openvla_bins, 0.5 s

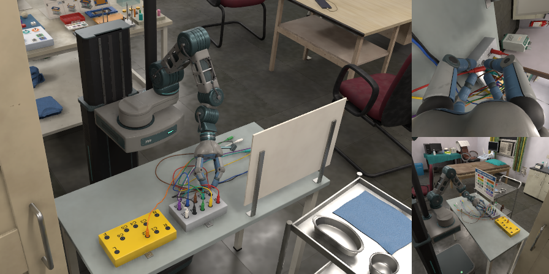R 14 171 1825, 4 97 -23, -64 -15 -75, 29, tips 0 -25 157, 24 0 158, 0 24 157, -24 0 157. Base. Camera 1289, 5 -80 -60

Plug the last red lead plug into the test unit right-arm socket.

127 132 133 128 128 128 43 128 129 128 128 128 129 128 127 128 129 128 128 128 128 128
